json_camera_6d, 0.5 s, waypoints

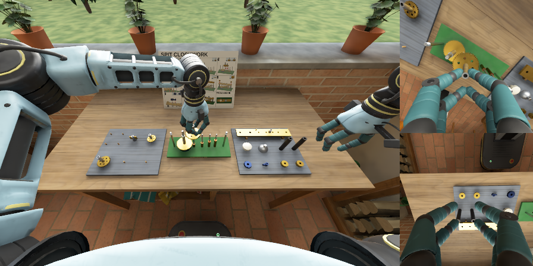R 407 30 413, 0 62 79, -100 0 0, 29, tips 19 -22 131, 19 22 131, -19 22 131, -19 -22 131. L -17 -15 506, 0 61 79, 86 -40 31, 6, tips 19 9 131, 19 -13 131, -19 -6 130, -19 5 130. Base. Head 0 52. Camera 551, 0 -61 -79
{"right": {"position": [0.407, 0.030, 0.413], "rotation": [0.000, 0.788, -0.616, -1.000, 0.000, 0.000], "gripper": 0.029, "thumb": [0.019, -0.022, 0.131], "index": [0.019, 0.022, 0.131], "middle": [-0.019, 0.022, 0.131], "ring": [-0.019, -0.022, 0.131]}, "left": {"position": [-0.017, -0.015, 0.506], "rotation": [-0.503, -0.683, 0.530, 0.865, -0.396, 0.309], "gripper": 0.006, "thumb": [0.019, 0.009, 0.131], "index": [0.019, -0.013, 0.131], "middle": [-0.019, -0.006, 0.130], "ring": [-0.019, 0.005, 0.130]}, "base": [0.000, 0.000, 0.000], "head": [0.001, 0.907]}

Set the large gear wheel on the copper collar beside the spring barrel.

{"right": {"position": [0.407, 0.030, 0.413], "rotation": [0.000, 0.788, -0.615, -1.000, 0.001, 0.002], "gripper": 0.029, "thumb": [0.019, -0.023, 0.131], "index": [0.019, 0.023, 0.131], "middle": [-0.019, 0.023, 0.131], "ring": [-0.019, -0.023, 0.131]}, "left": {"position": [-0.017, -0.001, 0.526], "rotation": [-0.502, -0.684, 0.529, 0.865, -0.396, 0.309], "gripper": 0.000, "thumb": [0.019, 0.000, 0.127], "index": [0.019, 0.004, 0.124], "middle": [-0.019, 0.006, 0.124], "ring": [-0.019, -0.006, 0.124]}, "base": [0.000, 0.000, 0.000], "head": [0.000, 0.907]}
